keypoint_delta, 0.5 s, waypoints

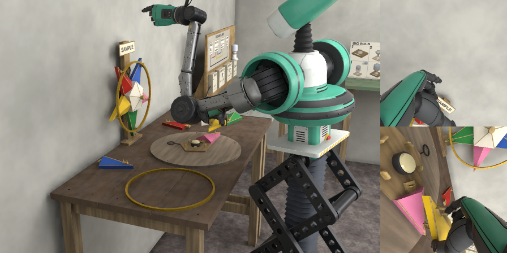R 118 630 1874, 23 76 61, -93 -1 37, 36, tips 16 12 124, 15 82 125, 6 45 63, -10 43 56, -22 42 51. L -119 110 1661, -19 13 97, 98 10 17, 72, tips 15 12 123, 15 -106 124, 6 -44 74, -10 -40 66, -21 -39 60. Base. Camera 720, 0 33 95, 100 0 0

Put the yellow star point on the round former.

R460501368457500522480501495t499512499i501488499m500500500r500499500l500500500 L500500500496499499504500501t500500500i500500500m500500500r500500500l500500500 B500500500
